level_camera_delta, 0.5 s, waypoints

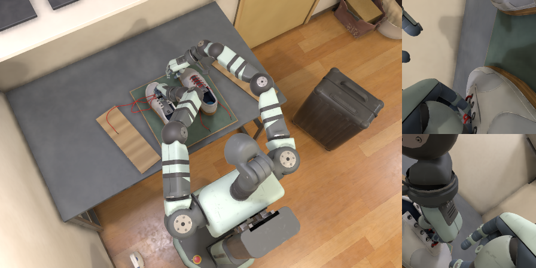R -42 1334 756, -28 95 -13, -91 -31 -26, 9, tips 13 24 105, 13 54 105, 5 37 63, -8 34 56. L -103 1418 694, -45 87 -18, 44 5 -90, 2, tips 12 -29 105, 13 -50 105, 5 -37 62, -9 -34 56. Base. Camera 2260, 6 94 35, 100 -6 0

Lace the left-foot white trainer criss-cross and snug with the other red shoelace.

R500500500500500500501t500500500i500501500m500500500r500500500 L498504499500500500498t500495500i501505500m500500500r500500500
